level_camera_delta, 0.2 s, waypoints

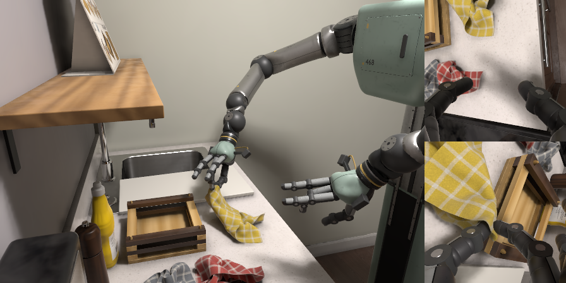R -1 450 856, -31 70 -64, -45 -70 -55, 0, tips 0 -13 145, 23 78 145, 0 4 147, -23 78 145. L 242 407 627, -53 79 33, 84 54 6, 50, tips 0 35 145, 23 -99 132, 0 -33 147, -23 -99 132. Base. Camera 1465, 0 33 94, 100 1 0

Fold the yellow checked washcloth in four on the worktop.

R491511500499498500500t500529482i500500500m500459468r500500500 L500500500500499500499t500499500i500496496m500500500r500496496 B500501499
